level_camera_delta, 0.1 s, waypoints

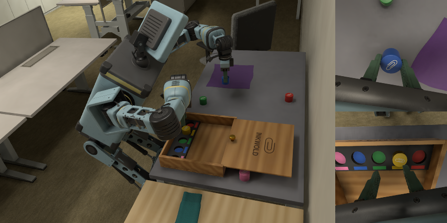R -40 897 1193, 0 100 -1, 14 1 99, 49. L 208 879 1511, 1 100 0, 14 0 99, 40. Base. Camera 1017, -8 57 82, 99 13 0

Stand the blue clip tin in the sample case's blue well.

R501501499500500500499 L501501499500500500488 B514488448
